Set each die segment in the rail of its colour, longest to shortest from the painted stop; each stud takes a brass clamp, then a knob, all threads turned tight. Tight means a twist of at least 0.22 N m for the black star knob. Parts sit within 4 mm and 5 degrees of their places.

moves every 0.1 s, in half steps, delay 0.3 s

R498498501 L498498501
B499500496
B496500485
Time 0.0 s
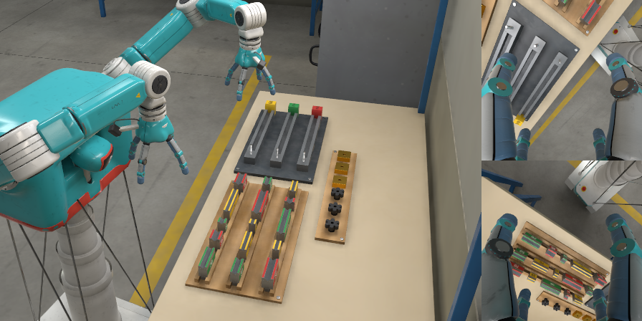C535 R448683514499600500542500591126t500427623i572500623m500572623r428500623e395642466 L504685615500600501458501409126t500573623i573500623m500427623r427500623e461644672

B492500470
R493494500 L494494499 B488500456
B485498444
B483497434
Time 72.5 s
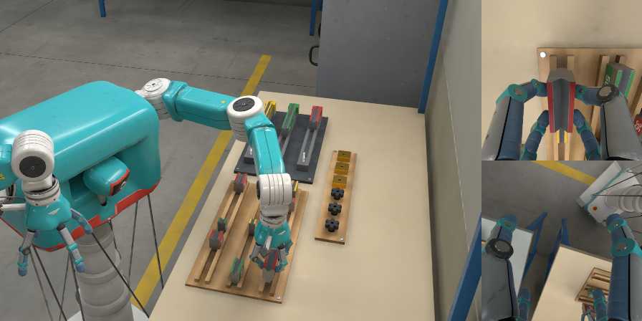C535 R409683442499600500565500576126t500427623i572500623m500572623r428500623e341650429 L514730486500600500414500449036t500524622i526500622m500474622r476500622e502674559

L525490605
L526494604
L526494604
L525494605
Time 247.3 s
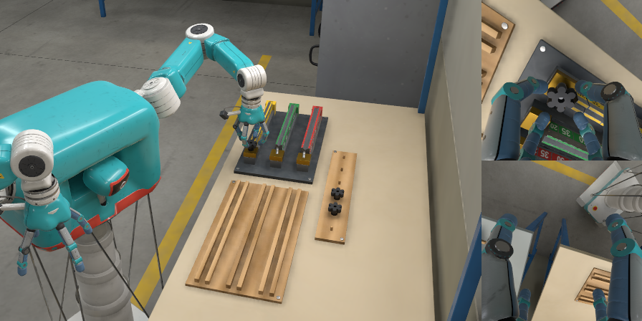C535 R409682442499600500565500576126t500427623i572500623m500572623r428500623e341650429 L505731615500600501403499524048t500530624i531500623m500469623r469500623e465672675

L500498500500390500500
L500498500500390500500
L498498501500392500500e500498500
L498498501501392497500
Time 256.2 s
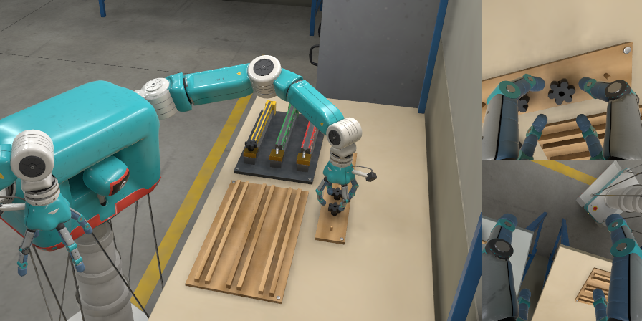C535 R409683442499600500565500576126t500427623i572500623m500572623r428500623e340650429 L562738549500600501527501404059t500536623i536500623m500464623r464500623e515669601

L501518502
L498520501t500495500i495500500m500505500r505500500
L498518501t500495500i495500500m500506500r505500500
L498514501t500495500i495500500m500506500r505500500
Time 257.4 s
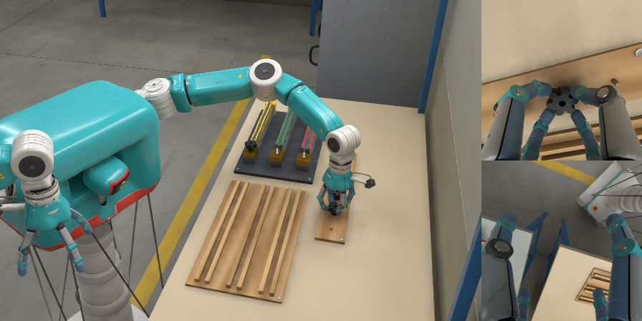C535 R409683442499600500565500576126t500427623i572500623m500572623r428500623e340650429 L563744549500600501527501404030t500522624i526500624m500479624r474500624e515672601

Lt500478488i469500484m500529481r530500484
Lr528500486
Lt500480490m500525484
hold
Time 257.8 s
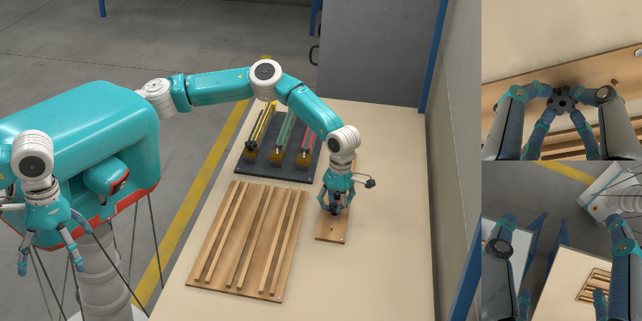C535 R409683442499600500565500576126t500427623i572500623m500572623r428500623e340650429 L563744549500600501527501404025t500520622i523500622m500482622r477500622e515672601

Lt500480489i470500483m500527482r529500484
L498496501t500477487i466500480m500530479r533500481
L498488501t500475485i464500476m500533475r535500477
L498474501500498500500
L498454501499486498500
L498438504499472498500r535500477
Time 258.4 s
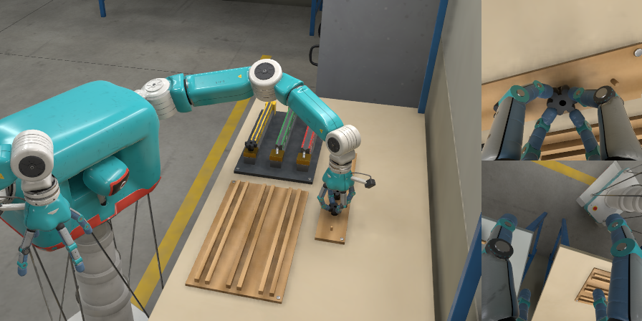C535 R409683442499600500565500576126t500427623i572500623m500572623r428500623e340650429 L563744549500600501527501404023t500519622i523500622m500483622r477500622e515672601

L489426516500452500500t500486491i479500485m500520484r521500485e489456516
L478422533499434503500i479500486m500520486r520500487e483448537
L473446543498440501500t500508507i509500508m500491508r491500508
L482480528500468500500t500507507i508500508m500492508r492500508
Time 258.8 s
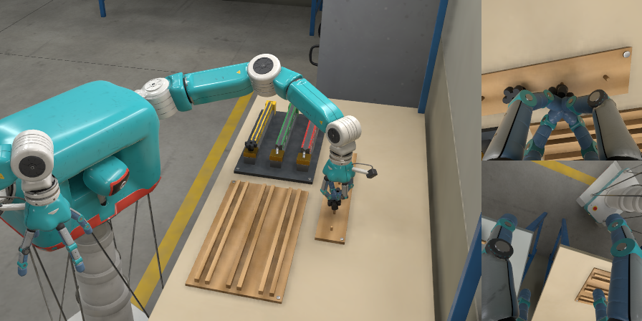C535 R409683442499600500565500576126t500427623i572500623m500572623r428500623e341650429 L562733550500600500541500409000t500506616i507500615m500497614r493500615e513665603

L495498508t500505505i505500506m500494506r495500506
Lt500499502i500500502m500499503r500500502
L498496501500500500500t500496500i496500500m500503501r504500500
Lt500495500i495500500m500505500r505500500
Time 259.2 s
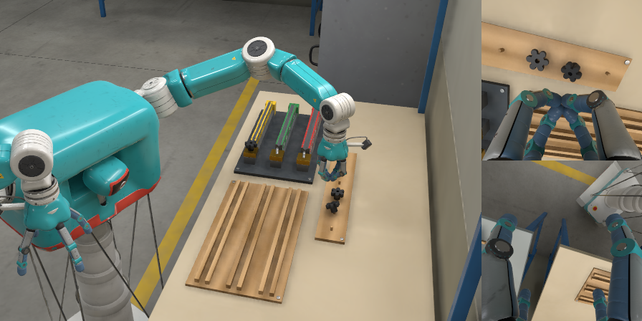C535 R409682442499600500565500576126t500427623i572500623m500572623r428500623e341650429 L558725556500600500570500428007t500512622i513500622m500491621r487500622e511660610

Lt500495500i495500500m500505500r505500500
Lt500495500i495500500m500505500r505500500
L500500500499502498500t500505500i504500500m500494500r496500500
L498502501494508494500t500515500i513500499m500485499r487500499
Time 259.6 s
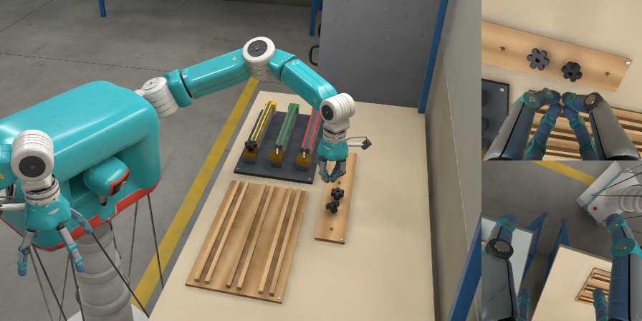C535 R409682442499600500565500576126t500427623i572500623m500572623r428500623e341650429 L558725556500600500570500428002t500508623i510500623m500492623r490500623e511660611

L498506501488512489500t500525500i521500499m500477499r479500499
L499512503486516485500t500523500i523500500m500475500r477500500
L499516503485518484500t500516499
L499518503485518484500
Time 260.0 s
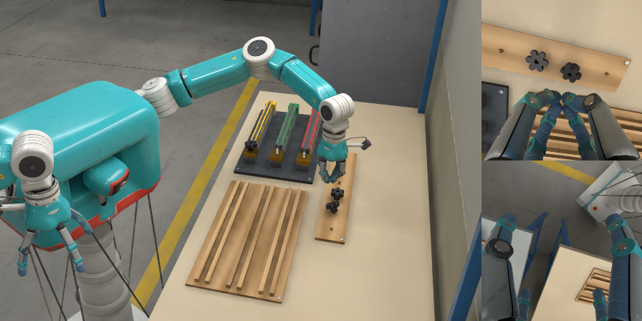C535 R409683442499600500565500576126t500427623i572500623m500572623r428500623e341650429 L558725556503600497567496426016t500516624i515500623m500486623r485500623e511660614

L498522501484518482500
L498524501482520483500
L499522503482520483500
L501520502482520483500
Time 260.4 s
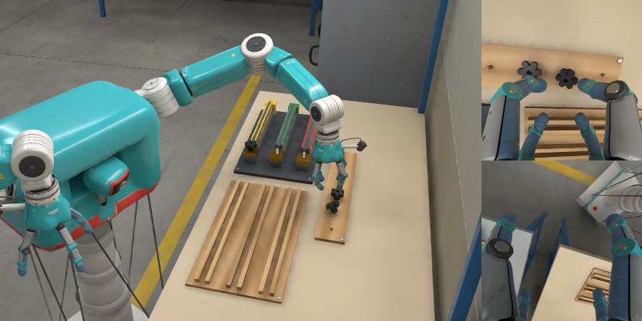C535 R409683442499600500565500576126t500427623i572500623m500572623r428500623e341650429 L559730556514598484555479419057t500535623i534500623m500465624r465500623e510661623

L498520501484520482500
L498516501484518482500
L499512503485518484500
L499508503486516485500
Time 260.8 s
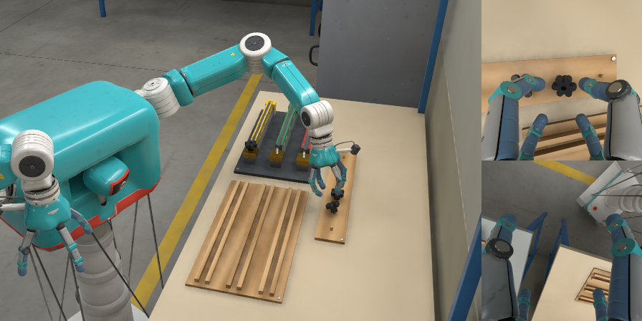C535 R409682442499600500565500576126t500427623i572500623m500572623r428500623e341650429 L559735555523592468538462416058t500536623i535500623m500464623r465500623e508664631

L499506503488514489500
L499502503493508493500
hold
hold
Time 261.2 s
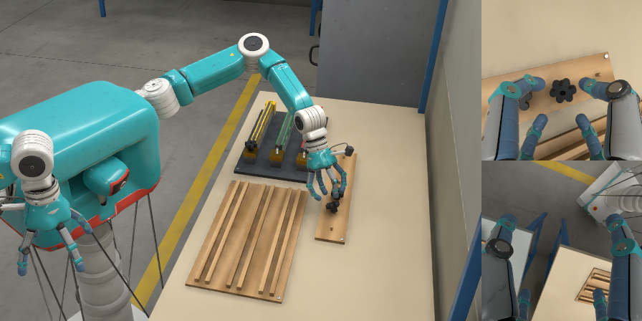C535 R409682442499600500565500576126t500427623i572500623m500572623r428500623e341650429 L559738555528585455521449417058t500536623i535500623m500464623r465500623e506667636

L500498500i499500500m500501500r501500500
L501506494499500498500t500496501i494500500m500506500r505500500
L502514489496500498500
L504516488t500495500i494500500m500506500r505500500
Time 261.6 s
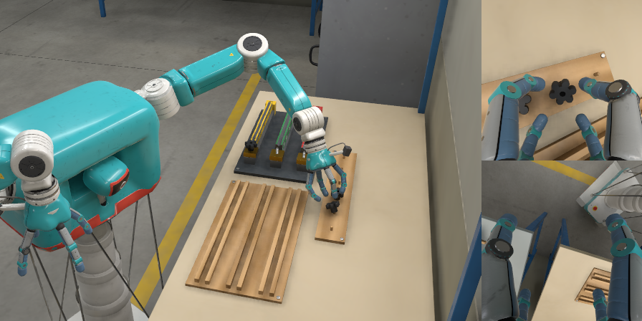C535 R409682442499600500565500576126t500427623i572500623m500572623r428500623e341650429 L559739555529583453518447417058t500536623i535500623m500464623r465500623e506667637

L505514490t500494500i494500500m500506500r506500500
L503510493t500494500i494500500m500506500r506500500
L501506494t500494500i494500500m500506500r506500500
Lt500494500i494500500m500506500r506500500
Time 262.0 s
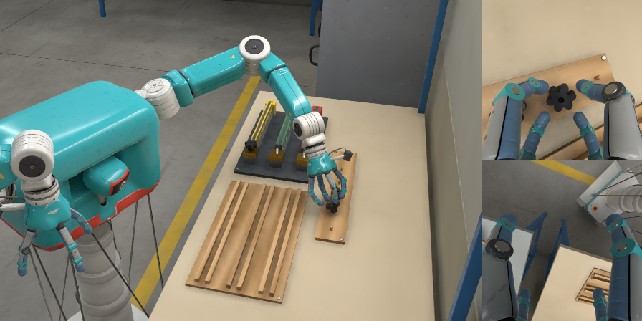C535 R409683442499600500565500576126t500427623i572500623m500572623r428500623e341650429 L560742553530582452518445418046t500530623i529500623m500471624r470500623e508668634

Lt500494500i499500500m500506500r501500500
Lt500494499m500506499
Lt500494499m500501499
Lt500494500i499500499
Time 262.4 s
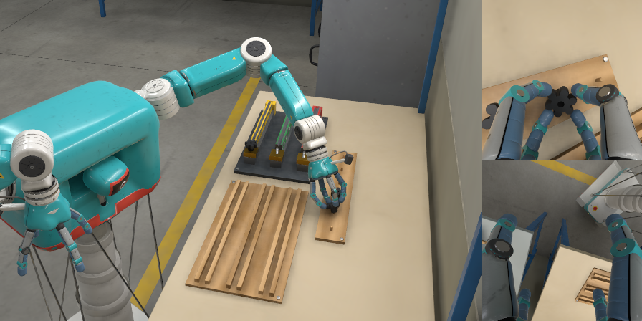C535 R409682442499600500565500576126t500427623i572500623m500572623r428500623e341650429 L560743552530582451518445418033t500523624i525500624m500477624r474500624e508669633

Lt500495498i490500496m500510496r510500496
Lt500485492i474500488m500527487r526500488
Lt500476484i463500476m500538474r537500476
Lt500476483i462500473m500537472r538500474
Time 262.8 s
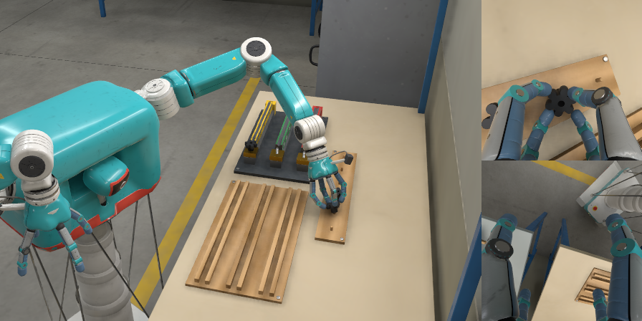C535 R409683442499600500565500576126t500427623i572500623m500572623r428500623e341650429 L560743552530582451518445418028t500518624i525500623m500477623r475500623e508669633

Lt500484488i473500480m500526480r527500480
Lt500493496i486500492m500514491r514500492
Lt500498500i492500497m500508497r508500497
Lt500508507i508500508m500492508r487500508
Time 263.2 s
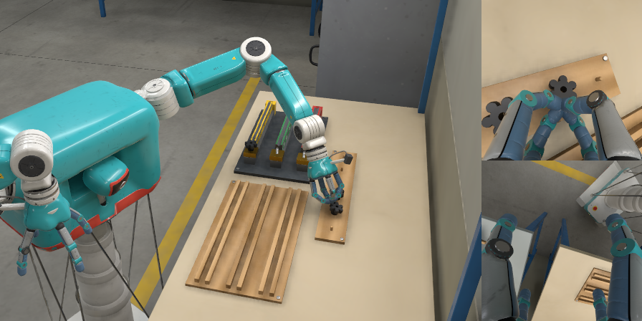C535 R409682442499600500565500576126t500427623i572500623m500572623r428500623e341650429 L560743552530582451518445418000t500505615i507500615m500496615r493500615e508669633

Li507500507r487500507
Lt500504505i504500505m500494507
Lt500499502i501500503m500495506
Lt500496501i499500502m500494503
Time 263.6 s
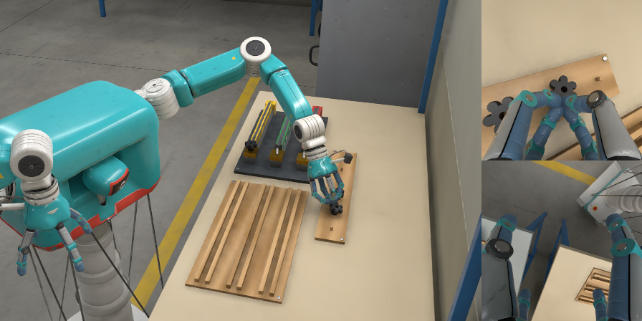C535 R409682442499600500565500576126t500427623i572500623m500572623r428500623e341650429 L560743552530582451518445418002t500511621i510500620m500495618r485500621e508669633

Lt500495500i499500502
L500498500t500494500i498500502m500497500
Lt500494499i503500501
Lt500494496i494500497m500510495r509500497
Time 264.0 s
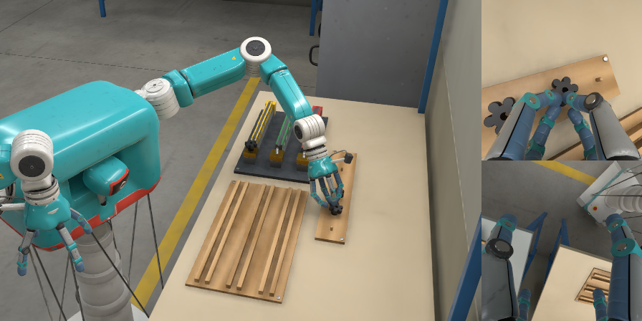C535 R409682442499600500565500576126t500427623i572500623m500572623r428500623e341650429 L560743552530582452518445418008t500509624i508500622m500488623r480500623e508669633

Li494500496
Lt500494496i492500497m500511496r509500497
Li493500497
Lr502500499
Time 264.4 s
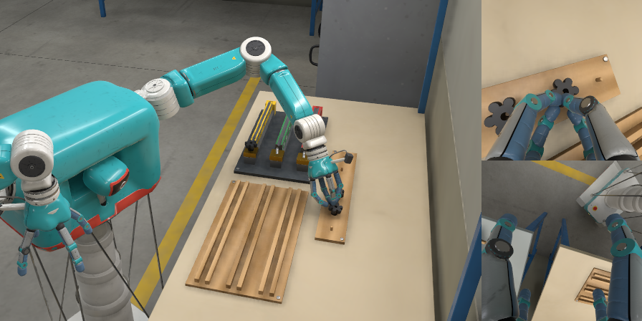C535 R409682442499600500565500576126t500427623i572500623m500572623r428500623e341650429 L560743552530582452518446418004t500506623i507500622m500489622r485500621e508669633

L501500494499500498500
hold
L501500494
hold
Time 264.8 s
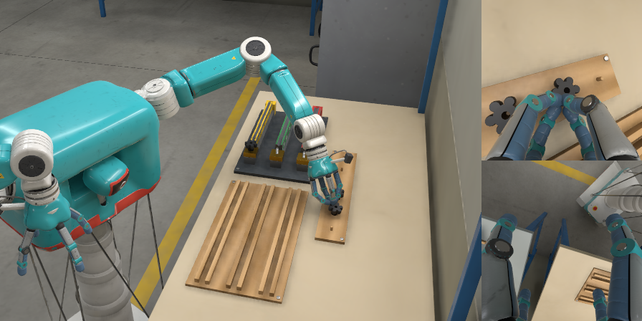C535 R409682442499600500565500576126t500427623i572500623m500572623r428500623e341650429 L560743553530582452518446418003t500506623i507500622m500490623r489500620e508669633

hold
Lt500495497i495500497m500507496r499500500
L501498497t500505500i505500500m500498499r492500502
L501494497500498500500t500521501i520500502m500483501r482500504
L498492501501492502500t500524500i528500501m500475500r477500503
L496488505504478510500t500522500i526500501m500477501
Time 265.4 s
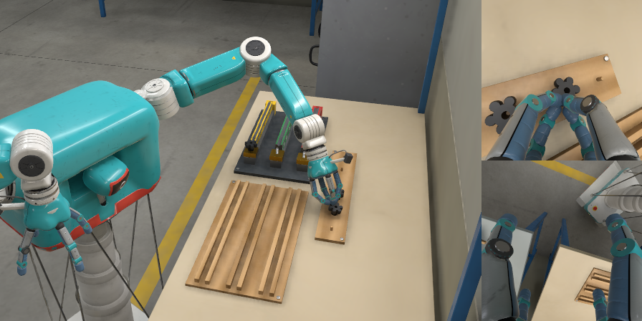C535 R409682442499600500565500576126t500427623i572500623m500572623r428500623e341650429 L560743553530582452518445418003t500506623i507500622m500490623r489500620e508669634

L494484506504464517500t500513499i515500500
L493482504506456520500
L495482503508452523500
L501484497507448526500
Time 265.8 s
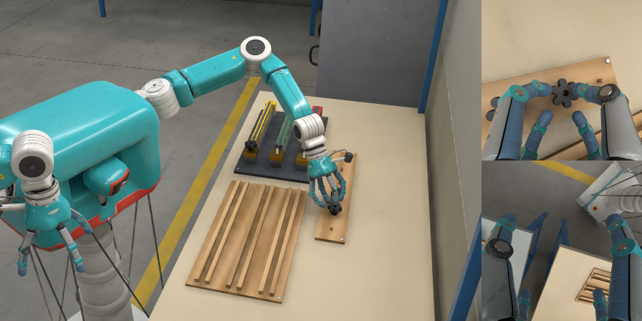C535 R409682442499600500565500576126t500427623i572500623m500572623r428500623e341650429 L560742553531585457530448420049t500531623i532500623m500468623r467500623e508667632

L506486491507446526500
L507488486509444525500
L507492486509444525500e514492436
L507494486507446526500e513496435
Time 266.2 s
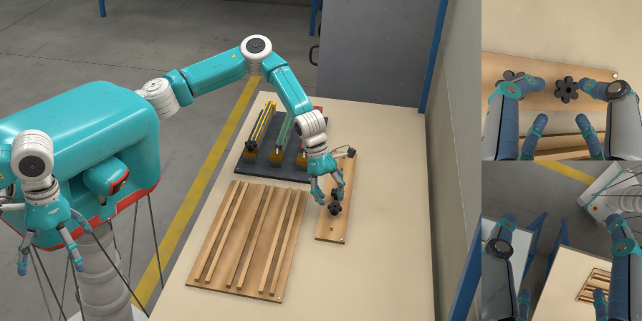C535 R409682442499600500565500576126t500427623i572500623m500572623r428500623e341650429 L560739553529592473566461436057t500535623i535500623m500465623r465500623e510665625

L509496487507446526500
L508496490508448523500
L506496491508452523500
L504496495507456522500
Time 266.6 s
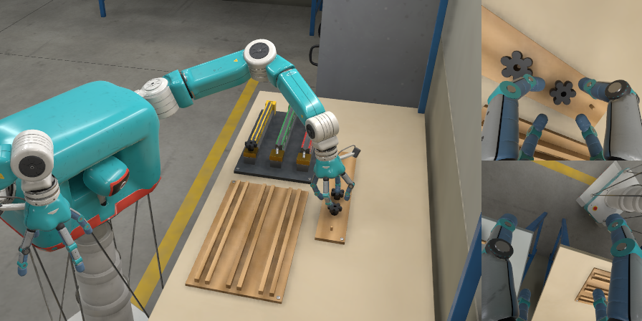C535 R409683442499600500565500576126t500427623i572500623m500572623r428500623e341650429 L562738550518598489593480469057t500535623i535500623m500465623r465500623e513664611

L501498497505462518500
L500498500504478510500
hold
L498496501500500500500
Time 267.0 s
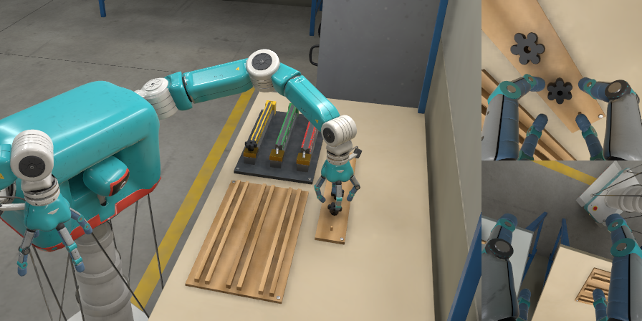C535 R409683442499600500565500576126t500427623i572500623m500572623r428500623e341650429 L563737549503600499600497504057t500535623i535500623m500465623r465500623e514667601

hold
L498498501500498500500t500496500i496500500m500505500r504500500
L499504503500492500500i495500500r505500500
L498510504500488500500t500498500i496500499m500504499r504500499
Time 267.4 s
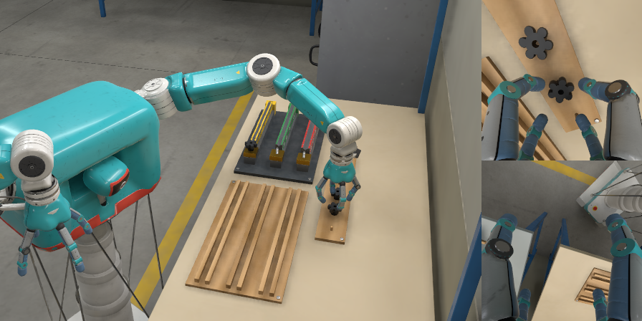C535 R409682442499600500565500576126t500427623i572500623m500572623r428500623e341650429 L563737549500600500599500510057t500535623i535500623m500465623r465500623e514668600

L498514504498486501500t500490497i484500495m500516495r516500495
L498514501497486499500t500497500i495500499m500506499r505500499
L498516501499490498500t500491498i488500497m500512497r512500497
L498516501t500504502i507500503m500493503r493500503
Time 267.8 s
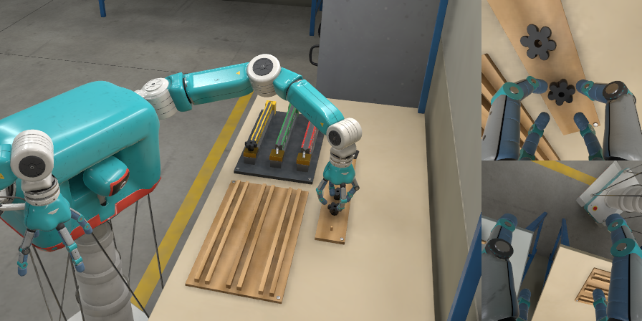C535 R409683442499600500565500576126t500427623i572500623m500572623r428500623e341650429 L563740549499600500598501518046t500530622i529500622m500471622r471500622e514669601

L498512501i507500502m500492502
L498508501i509500502
Li505500501r495500501
Lr498500500
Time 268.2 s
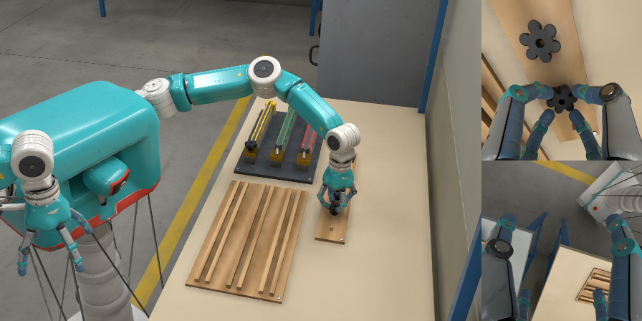C535 R409683442499600500565500576126t500427623i572500623m500572623r428500623e341650429 L563744549500600499597500523041t500528623i526500622m500474623r474500622e515670601

Li501500500
L500496500
hold
Lt500495500i496500500m500504500r505500500
Lt500494500i495500500m500505500
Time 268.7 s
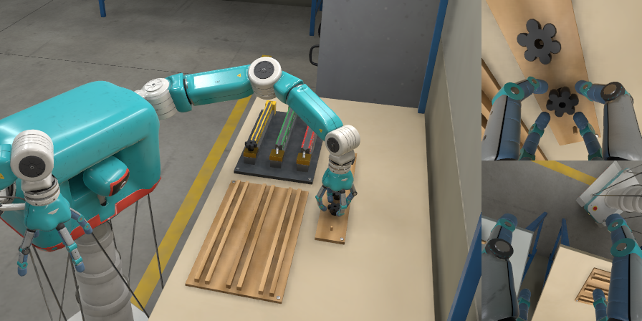C535 R409683442499600500565500576126t500427623i572500623m500572623r428500623e341650429 L562744549500600499597500522048t500531623i531500623m500469623r469500623e515670601

Lt500494500r505500500
Lt500494500i495500500m500505500r505500500
Lt500494500i495500500m500505500r505500500
Lt500494500i499500500m500505500r501500500
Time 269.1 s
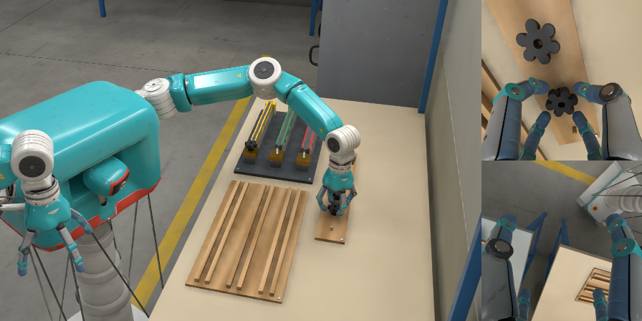C535 R409683442499600500565500576126t500427623i572500623m500572623r428500623e341650429 L563744549500600499597500522040t500526623i528500623m500473623r473500623e515670601

Lt500499500i501500500m500505500
Lt500498499i498500499m500501500r503500499
Lt500487494i482500493m500516493r519500492
Lt500477487i468500482m500529482r532500482
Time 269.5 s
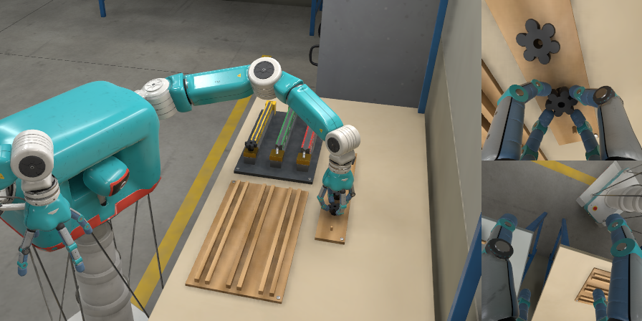C535 R409683442499600500565500576126t500427623i572500623m500572623r428500623e341650429 L563744549500600499597500522030t500521624i527500624m500477624r474500624e515670601

Lt500471481i460500473m500538472r540500472
Lm500536473
Lm500536474
Lt500474483i462500474
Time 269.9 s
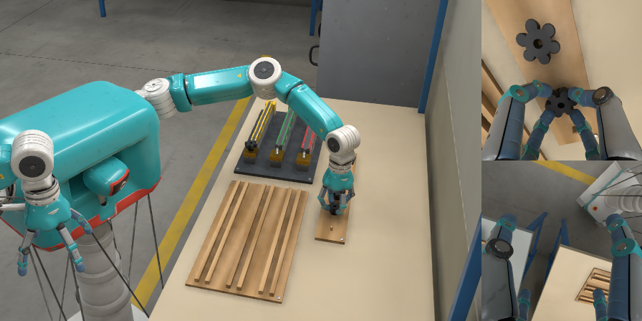C535 R409683442499600500565500576126t500427623i572500623m500572623r428500623e341650429 L563744549500600499597500522025t500518623i524500622m500479622r476500623e515670601

hold
L498494501
L498486501
L498474501
L498460501500498500500
L498446504500492500500
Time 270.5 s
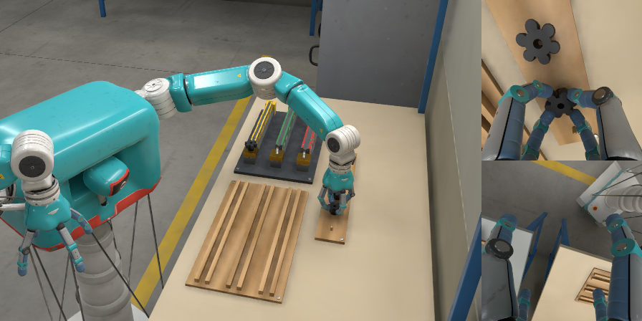C535 R409683442499600500565500576126t500427623i572500623m500572623r428500623e341650429 L563744549500600499597500522025t500518622i524500622m500479622r476500623e515670601

L494430509500484500500
L487422520501478502500
L471438544501474502500
L458464567500472500500e478460581
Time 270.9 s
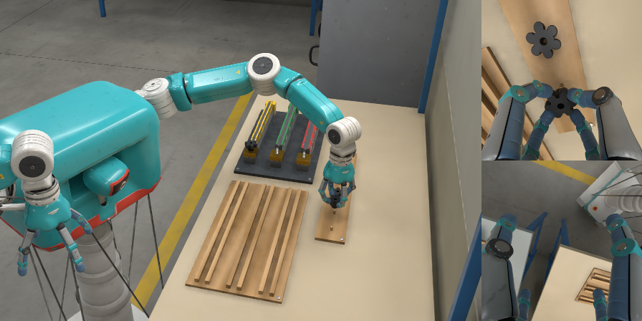C535 R409683442499600500565500576126t500427623i572500623m500572623r428500623e341650429 L562735549500600499596500527025t500518622i524500622m500479622r476500623e513665603

L452482581500470500500
L449492583501468502500
L450498582501466502500
L450500582501466502500
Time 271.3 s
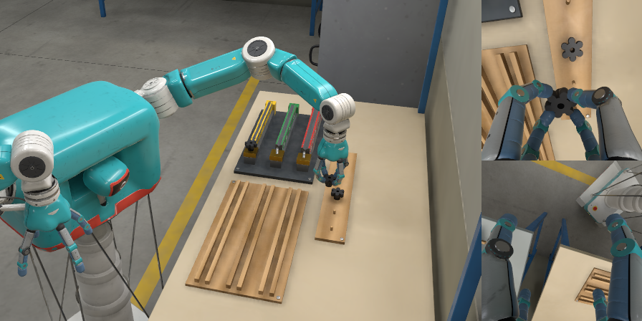C535 R409683442499600500565500576126t500427623i572500623m500572623r428500623e341650429 L556724560500600499589500546025t500518622i524500622m500479622r476500623e509657618

L450498582500468500500
L449498583500468500500
L449498583501466502500
L450498582501468502500
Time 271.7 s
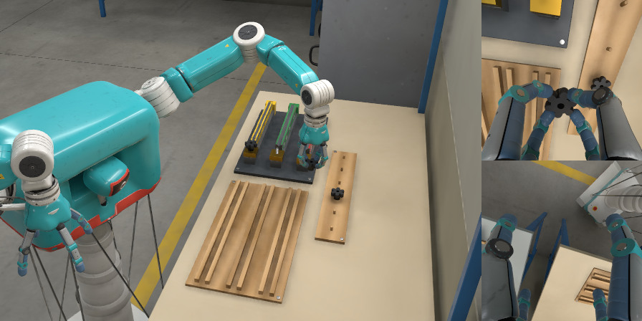C535 R409683442499600500565500576126t500427623i572500623m500572623r428500623e341650429 L545724578500600500574500567025t500518622i524500622m500479622r476500623e501658639

L452498578501470502500
L454498572501470502500
L461502561501472502500
L469508548500476500500
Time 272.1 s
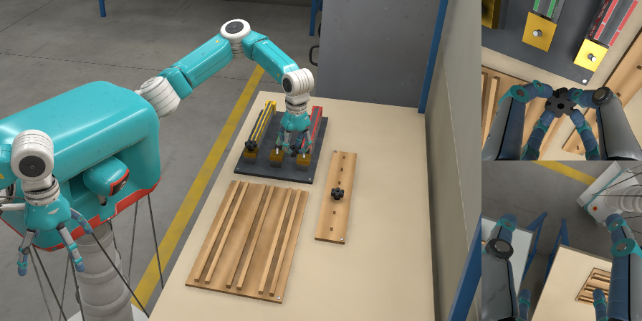C535 R409682442499600500565500576126t500427623i572500623m500572623r428500623e341650429 L534724596500600499556500583025t500518622i524500622m500479622r476500623e490664657

L482512531500482500500
L491514515501488502500e489514512
L497510507501494502500t500475484i462499475m500536473r539499473
L498500501
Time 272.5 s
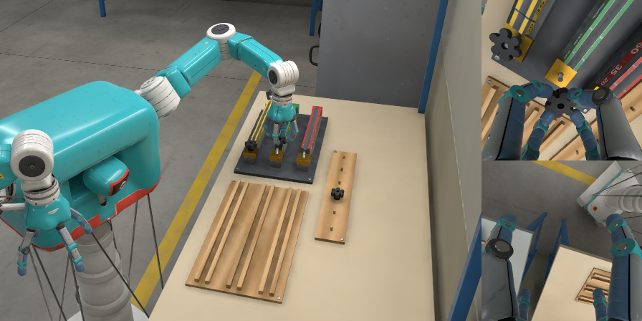C535 R409682442499600500565500576126t500427623i572500623m500572623r428500623e341650429 L526725609500600499538500593025t500518622i524500622m500479622r476500623e481670666

Li462499475r539499473
Li462499475r539499473
Li462499475r539499473
L501500502i462499475r539499473
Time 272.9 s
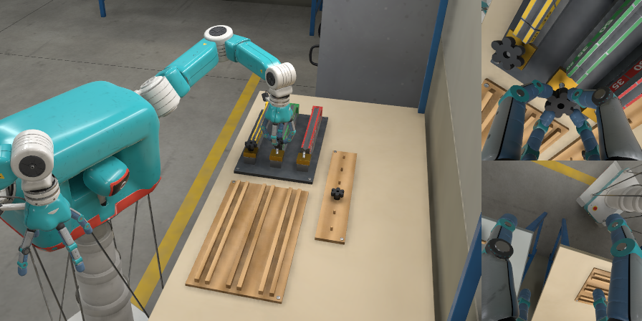C535 R409682442499600500565500576126t500427623i572500623m500572623r428500623e341650429 L525727610500600500534500594025t500518622i524500622m500479622r476500623e480671667

L499502503502500499500i462499475r539499473
L499504503i462499475r539499473
L498506501i462499475r539499473
L498508501i462499475r539499473
L498508501i462499475r539499473
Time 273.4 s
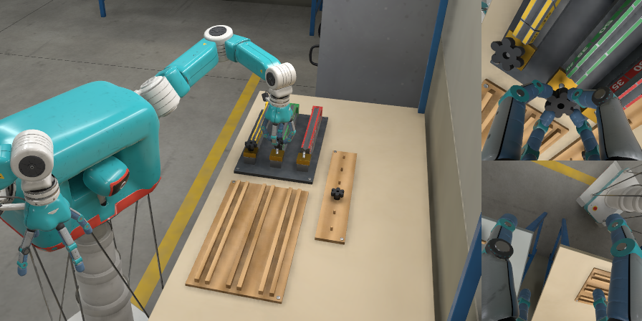C535 R409682442499600500565500576126t500427623i572500623m500572623r428500623e341650429 L525728610500600501534499594025t500518622i524500622m500479622r476500623e480671667

L498510501i462498475r539499473
L498510501i462498475r539498473
L498508501i462498475r539498473
L498506501i462498475r539498473
